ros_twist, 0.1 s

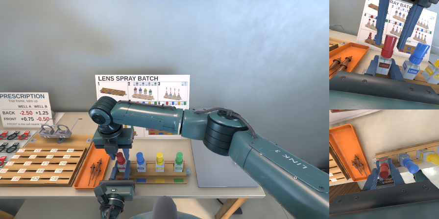R 403 158 905, -2 0 -100, 1 -100 0, 37. L 402 158 850, 100 1 -8, 1 -100 0, 31. Base. Head 0 40. Camera 114 0 1363, 76 0 -64, 0 -100 0

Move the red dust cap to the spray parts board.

right_twist: {linear: {x: 0.000, y: 0.000, z: 0.004}, angular: {x: 0.00, y: 0.00, z: 0.00}}
right_gripper: {position: 0.013}
left_twist: {linear: {x: 0.000, y: 0.000, z: 0.000}, angular: {x: 0.00, y: 0.00, z: 0.00}}
left_gripper: {position: 0.021}
cmd_vel: {linear: {x: 0.000, y: 0.000}, angular: {z: 0.00}}
head: {pan: 0.00, tilt: 0.00}
